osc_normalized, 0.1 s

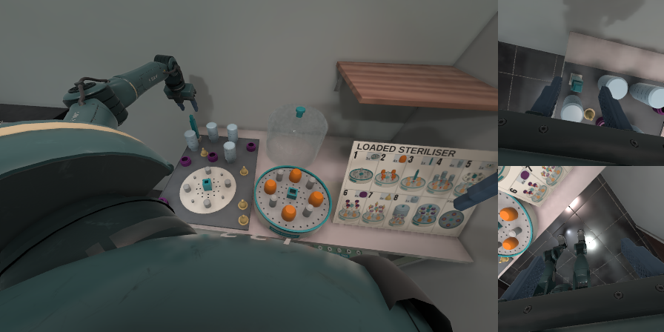R 404 -213 357, 0 0 -100, 0 -100 0, 110. L 496 686 199, 30 16 -94, 49 -87 0, 54. Base. Head 36 49. Camera 92 46 596, 53 39 -75, 59 -80 0

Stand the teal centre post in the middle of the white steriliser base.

[0.000, 0.000, 0.000, 0.000, 0.000, 0.000, -1.00, -0.008, 0.001, -0.068, 0.000, 0.000, 0.000, 0.36, 0.000, 0.000, 0.000, 0.000, 0.000]
